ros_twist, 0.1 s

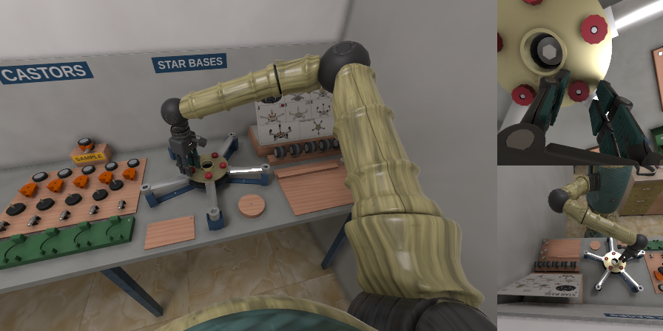R 749 -61 101, 0 0 -100, -65 76 0, 40. Base. Head -24 42. Camera 127 -34 624, 68 -30 -66, -40 -91 0

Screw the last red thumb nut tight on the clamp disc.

twist: {linear: {x: 0.000, y: 0.000, z: 0.000}, angular: {x: 0.00, y: 0.02, z: 1.90}}
gripper: {position: 0.040}
cmd_vel: {linear: {x: 0.000, y: 0.000}, angular: {z: 0.00}}
head: {pan: 0.00, tilt: 0.00}
